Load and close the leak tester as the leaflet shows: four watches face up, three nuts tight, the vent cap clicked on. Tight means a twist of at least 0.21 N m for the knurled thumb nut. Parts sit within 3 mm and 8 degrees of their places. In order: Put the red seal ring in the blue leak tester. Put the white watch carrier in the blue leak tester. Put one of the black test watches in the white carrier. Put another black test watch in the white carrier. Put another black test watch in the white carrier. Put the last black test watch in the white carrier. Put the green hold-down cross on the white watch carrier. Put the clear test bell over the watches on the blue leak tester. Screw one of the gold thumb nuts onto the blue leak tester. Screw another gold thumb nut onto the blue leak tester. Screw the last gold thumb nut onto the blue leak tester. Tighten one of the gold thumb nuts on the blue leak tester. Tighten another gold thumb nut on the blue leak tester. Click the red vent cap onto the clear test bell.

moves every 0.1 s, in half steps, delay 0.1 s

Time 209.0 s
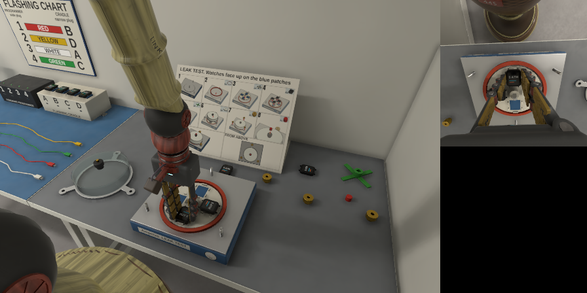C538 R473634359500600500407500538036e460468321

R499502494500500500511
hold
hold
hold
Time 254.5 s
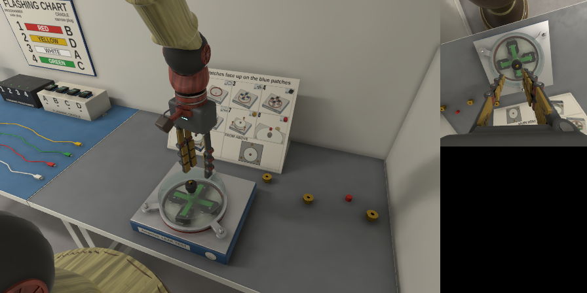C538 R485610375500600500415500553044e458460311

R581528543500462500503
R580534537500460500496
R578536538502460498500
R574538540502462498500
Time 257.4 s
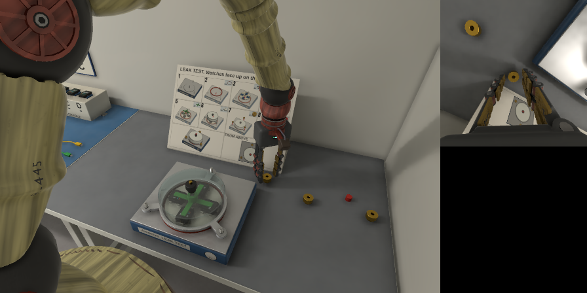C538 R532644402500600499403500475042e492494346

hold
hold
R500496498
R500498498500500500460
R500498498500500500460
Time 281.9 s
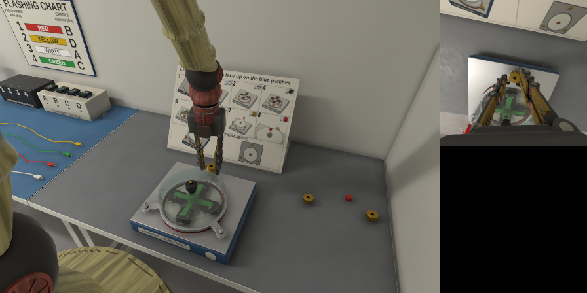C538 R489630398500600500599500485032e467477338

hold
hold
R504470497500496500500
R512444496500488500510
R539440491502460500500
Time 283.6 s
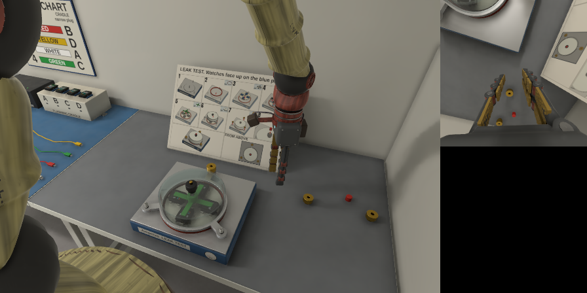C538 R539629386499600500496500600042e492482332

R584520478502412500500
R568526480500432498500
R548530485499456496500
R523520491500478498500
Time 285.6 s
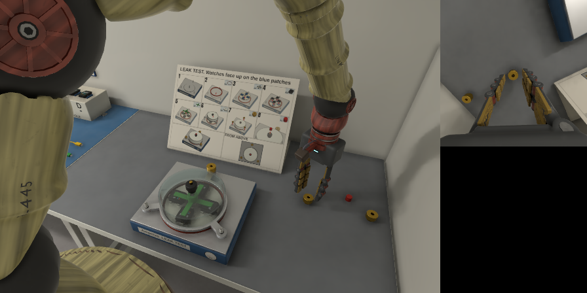C538 R558640381499600499434500575042e506493333

R500524498
R498516498
R496506499
R498500498
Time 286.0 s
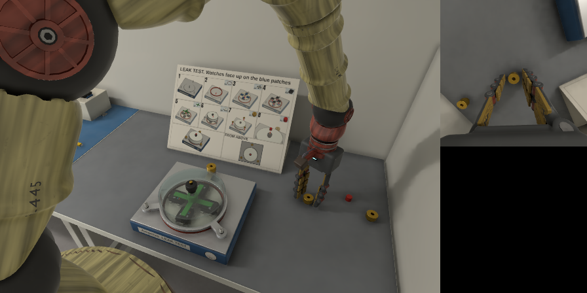C538 R558645380499600499434500575042e507496334

hold
R498498498500500500460
R498496498500500500460
R498496500500500500460
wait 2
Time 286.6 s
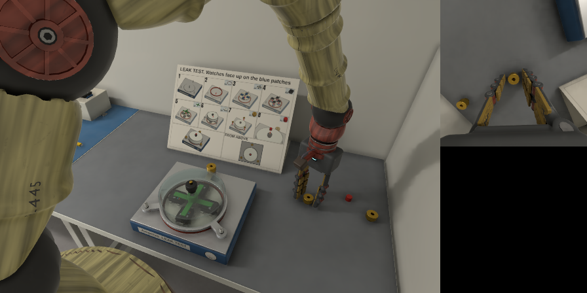C538 R558645380499600499434500575042e507496334

R500498498502500498463
hold
R498498498500500500500
hold
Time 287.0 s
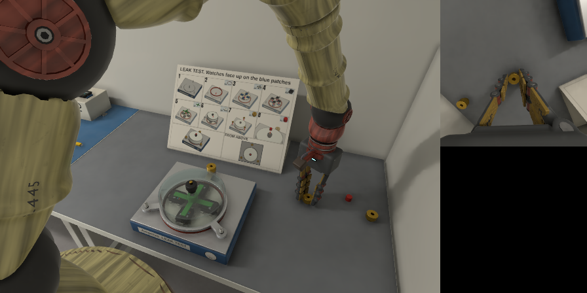C538 R558645380500600500434500575026e507496334

hold
R498494498
R500480498
R502464498
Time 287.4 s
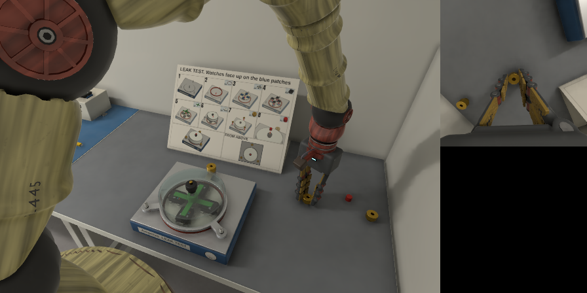C538 R558645380499600500434500575025e507496334

R502450500
R498450498
R498466498
hold
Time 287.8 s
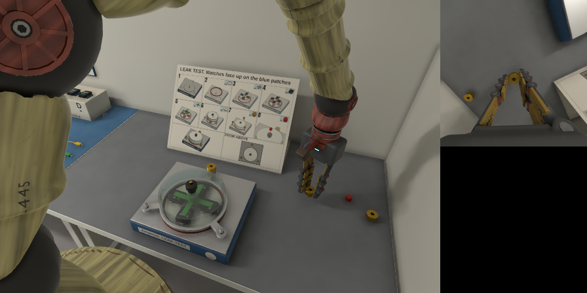C538 R559638380499600500434500575025e505491332

hold
hold
hold
R474488485500474500500
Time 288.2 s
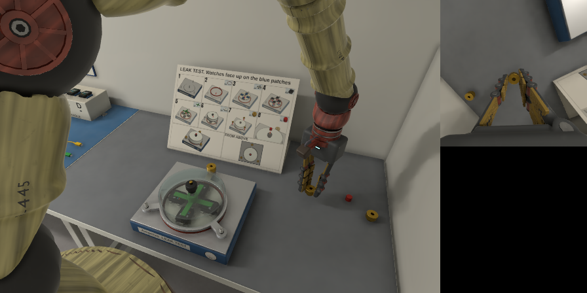C538 R559637380499600500434500575025e505491332

R447482471500446500500
R432478463502422500500
R434478465500410500500
R437478466500402500500
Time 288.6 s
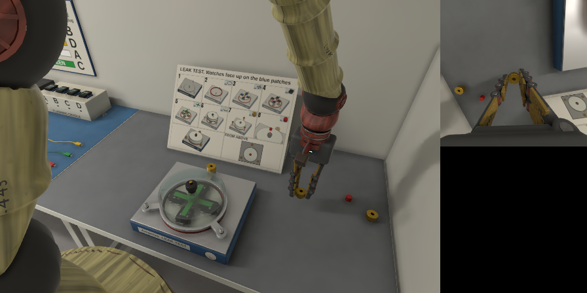C538 R551634376500600500414500551025e500485329

R435480467498400500500
R433480465498400500500
R431480465498402500500
R431478465500402502500
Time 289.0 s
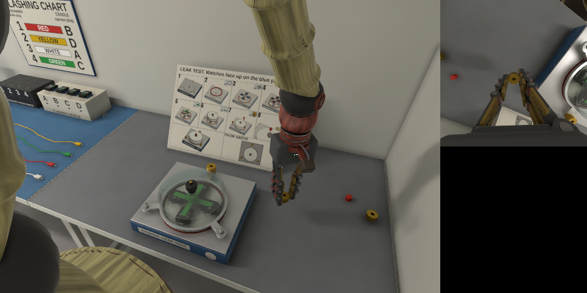C538 R538631369501600500401501484025e491478324

R434476465500400502500
R438476464498400502500
R438478462498402500500
R438478460500402500500
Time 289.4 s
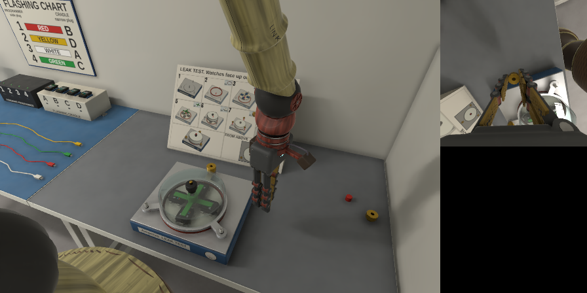C538 R523626362501600500441500419025e483471318

R436478459500400502500
R436478459498400502500
R434482461498402502500
R432484463500402502500
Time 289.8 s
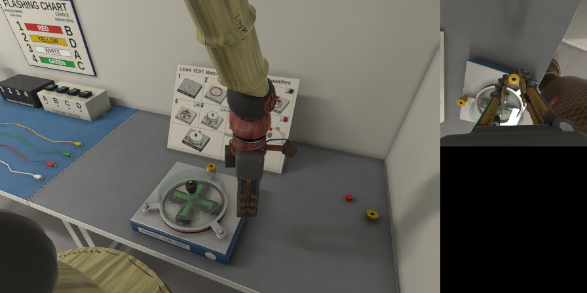C538 R510622354501600500507500400025e473466311

R433486465500406502500
R445496471500428500500
R462508477498454500500
R482510486498478502500
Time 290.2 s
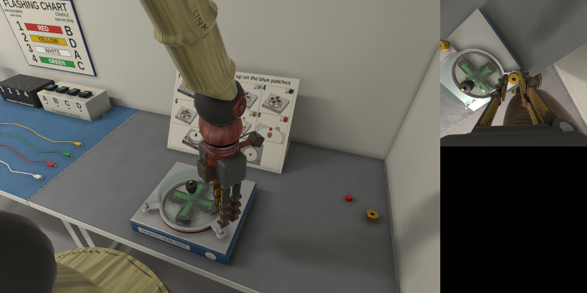C538 R499621348501600500557500418025e465462305

hold
hold
hold
hold
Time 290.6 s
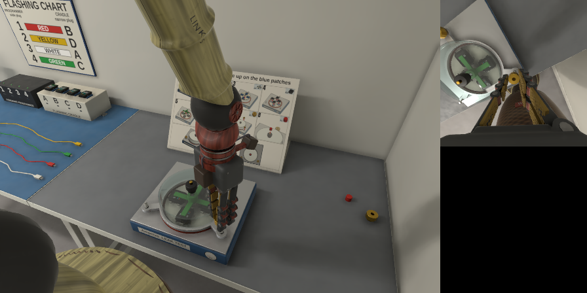C538 R496622347500600500565500424025e465462306

R500496498
hold
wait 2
R503504495
R503514495502498500500
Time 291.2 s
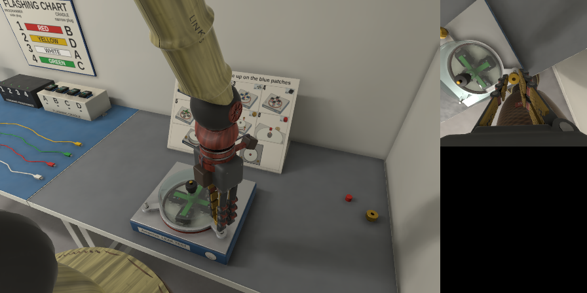C538 R496622347500600500564500423025e465462305

R503524495
R501526496500498500500
R500526498
R500522498
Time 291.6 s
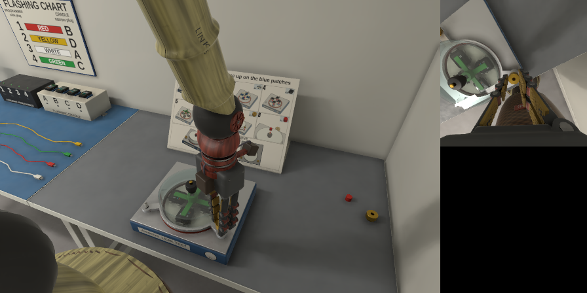C538 R497627347500600500565500424025e468464308

R499512496
R501504496
hold
hold
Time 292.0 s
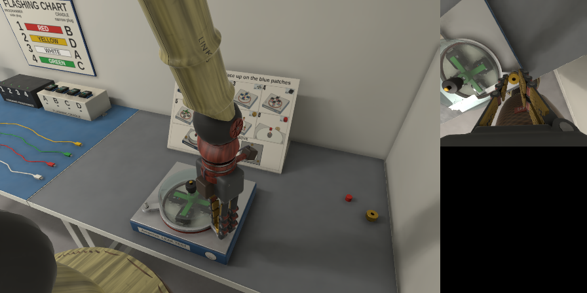C538 R497629347500600500565500424025e469466310

R502504498500546500500
R500504498500592500500
R500504498500618500500
R500504498500620500500
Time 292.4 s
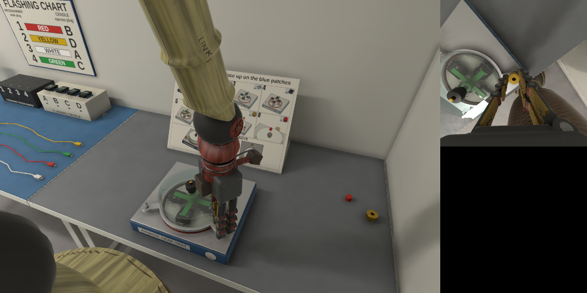C538 R497629347500600500541500409025e469466311

R500504498500622500500
R500504498500622500500
R500504498500622500500
R500504498500622500500
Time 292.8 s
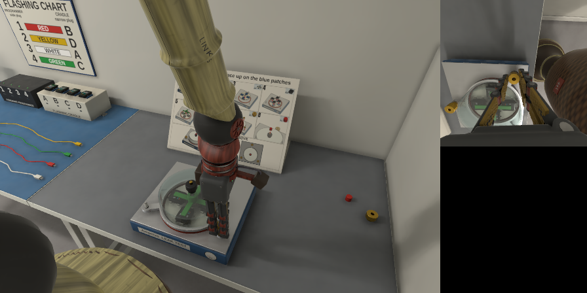C538 R497629346500600500469500405025e469466311

R502504498500622500500
R502502498500622500500
R502502500500622500500
R502502500500620500500
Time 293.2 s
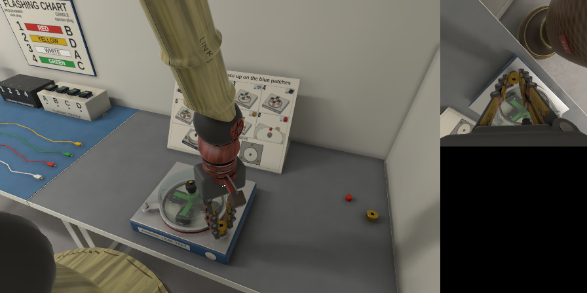C538 R497630346500600499405500469025e470466311

R502504500502620500500
R502504500502622500500
R502502500502622500500
R502502500500622500500
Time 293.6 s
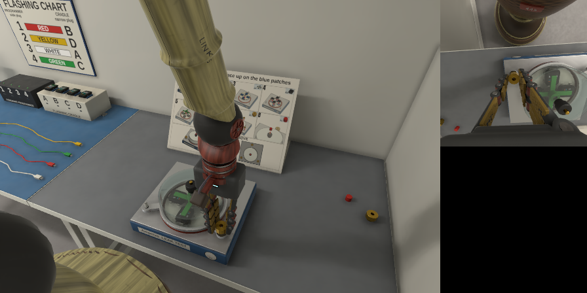C538 R497630346499600499413500550025e470466311

R500502500500622500500
R500502500500622498500
R500502500502622498500
R500502498502620498500
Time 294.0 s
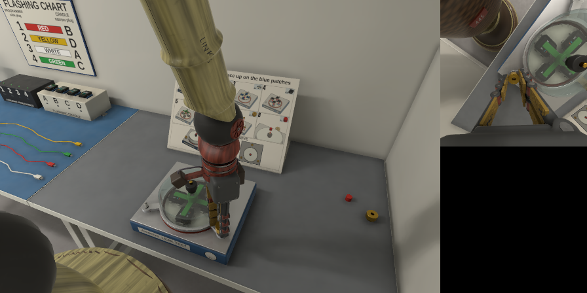C538 R497630346499600499479500598025e470466311

R500502500502620500500
R500502500500622500500
R500502500500622500500
R500502500502622500500
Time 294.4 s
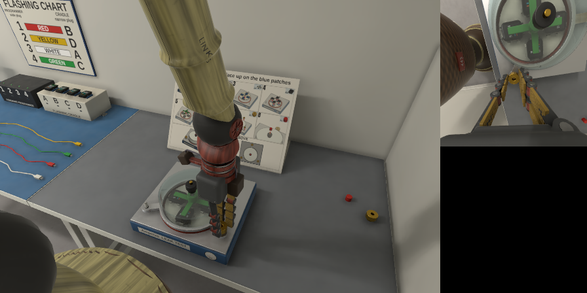C538 R496630346499600500549500587025e470466311

R500502500502622500500
R500502500500622500500
R500502500500620500500
R500502500500614498514
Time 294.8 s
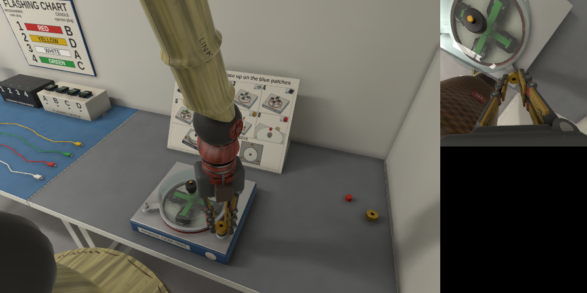C538 R497630347500600500599500511025e470466311

R500502500500576498507
hold
R500502498502506500500
hold
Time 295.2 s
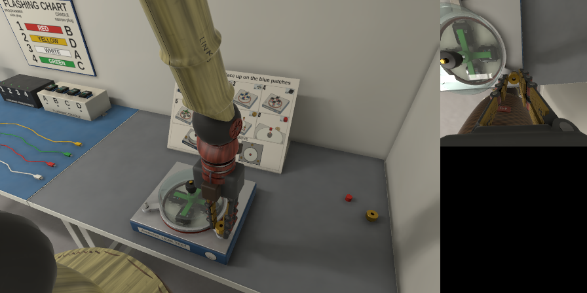C538 R497630347500600500591500459026e470466312

hold
R500496498500492500500
R500496498500454500500
R502496498500412500500
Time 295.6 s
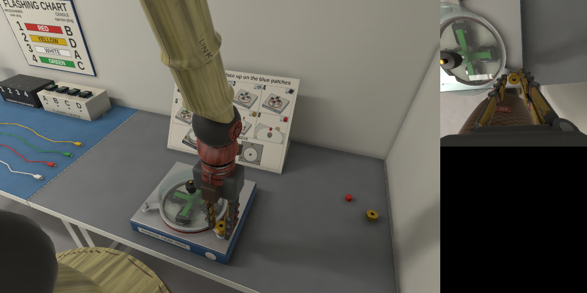C538 R497630347500600500591500460032e470466311

R502496498500386500500
R502496498500380500500
R500496498500380500500
R502496498500380500500
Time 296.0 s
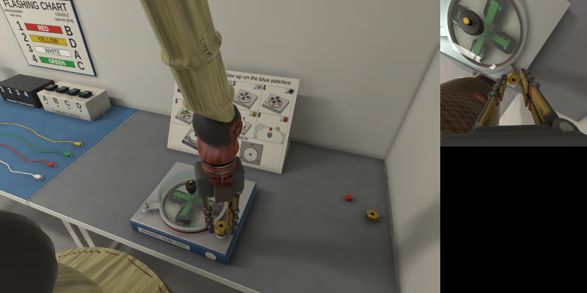C538 R497630347500600500596500528032e470466311

R502496498500380500500
R502498498500380502500
R500498498500380502500
R500498498500380500500
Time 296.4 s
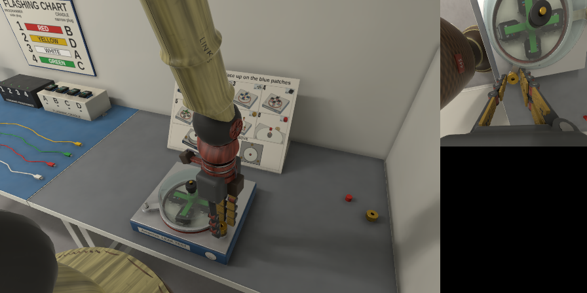C538 R497630347500600500543500590032e470466311

R499498496500380500500
R497498494500380500500
R497498496500380500500
R498498498500380500500
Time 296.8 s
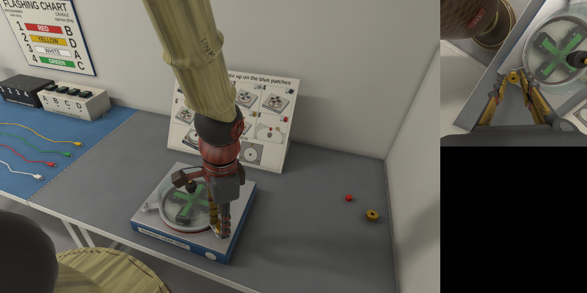C538 R497630346499600500462500593032e470466311

R500496500500380500500
R502496500500380500500
R500496498500380500500
R497498496500380500500
